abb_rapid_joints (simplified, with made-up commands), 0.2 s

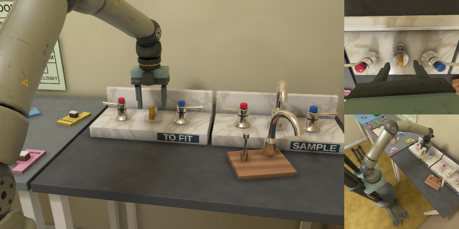R joints -3 45 -18 74 14 63 -21, 664 -77 93, 0 0 -100, 9 -100 0, 64. Torso joints 475. Base. Camera -247 -346 460, 90 20 -39, 21 -98 -3
MoveAbsJ [-3.5,45.3,-17.9,73.7,14.2,63.0,-21.0], v10, fine, tool0;
g_MoveTo 64.3;
Set_torso [475.3];
Set_base [0.0,0.0,0.0];

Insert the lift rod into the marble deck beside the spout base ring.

MoveAbsJ [-1.1,41.6,-18.4,75.5,13.3,65.1,-23.6], v300, fine, tool0;
Set_base [0.0,0.1,0.0];
